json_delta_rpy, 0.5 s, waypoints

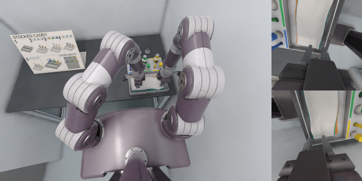R 383 -229 103, 4 0 -100, 100 1 4, 36. L 383 -58 103, 4 0 -100, -100 0 -4, 33. Base. Head -6 66. Camera 4 -8 854, 40 -4 -91, -10 -100 0

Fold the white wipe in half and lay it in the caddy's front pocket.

{"right": {"position": {"x": 1.1, "y": 0.6, "z": 10.5}, "rotation": {"roll": 0.0, "pitch": 2.0, "yaw": -0.4}}, "left": {"position": {"x": 0.7, "y": 1.5, "z": 10.9}, "rotation": {"roll": 0.3, "pitch": 2.4, "yaw": 0.0}, "grip": 0.39}, "base": {"forward": -0.1, "left": 0.0, "turn_left": 0.0}}
